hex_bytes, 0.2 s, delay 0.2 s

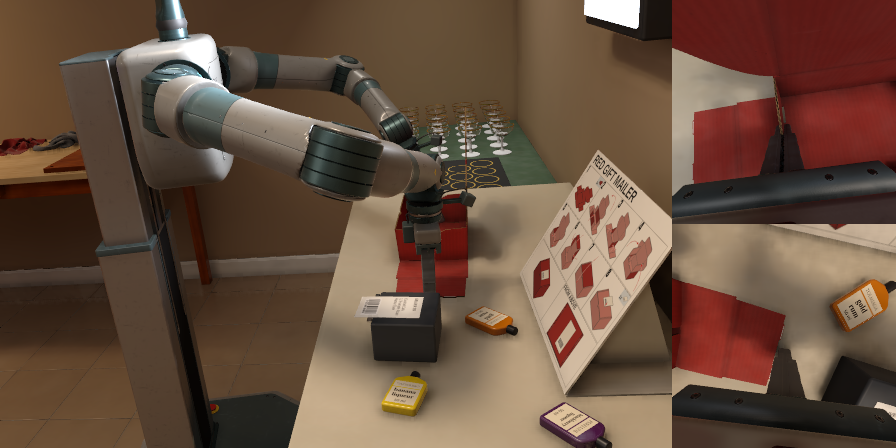R 125 616 1165, 0 100 0, -6 0 -100, 0. L 207 613 1582, 37 93 -7, -18 0 -98, 3. Base. Camera 632, -4 36 93, 99 11 0

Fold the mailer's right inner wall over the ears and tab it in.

80A7D27FE7FF80F801FFF7FD7FF7FB800800800FF6800800800
